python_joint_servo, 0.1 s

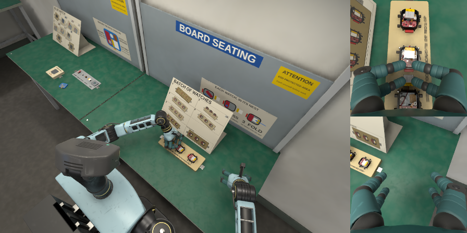R joints 73 92 -70 122 -91 58 -83, 483 -326 985, 51 25 -82, 43 -90 -1, 87, tips 19 -52 131, 19 52 131, -19 52 131, -19 -52 131. L joints 41 24 -43 92 -112 84 -135, 491 29 847, 0 -53 -85, -100 -1 0, 8, tips 19 12 109, 19 -12 109, -19 -13 110, -19 13 110. Torso joints 661. Base. Camera 63 -309 1891, 46 38 -81, 64 -77 0
right.servo_j([1.279, 1.599, -1.224, 2.134, -1.595, 1.005, -1.457])
right.gripper.move(0.087)
right.move_thumb(0.019, -0.052, 0.131)
right.move_index(0.019, 0.052, 0.131)
right.move_middle(-0.019, 0.052, 0.131)
right.move_ring(-0.019, -0.052, 0.131)
left.servo_j([0.713, 0.422, -0.758, 1.604, -1.953, 1.469, -2.364])
left.gripper.move(0.008)
left.move_thumb(0.019, 0.012, 0.109)
left.move_index(0.019, -0.012, 0.109)
left.move_middle(-0.019, -0.013, 0.110)
left.move_ring(-0.019, 0.013, 0.110)
torso.move(0.661)
base.move(0.000, 0.000, 0.000)

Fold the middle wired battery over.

right.servo_j([1.279, 1.599, -1.224, 2.133, -1.596, 1.006, -1.456])
right.move_ring(-0.019, -0.051, 0.131)
left.servo_j([0.602, 0.463, -0.641, 1.610, -1.798, 1.357, -2.500])
left.move_index(0.019, -0.012, 0.110)
left.move_middle(-0.019, -0.012, 0.109)
left.move_ring(-0.019, 0.012, 0.109)
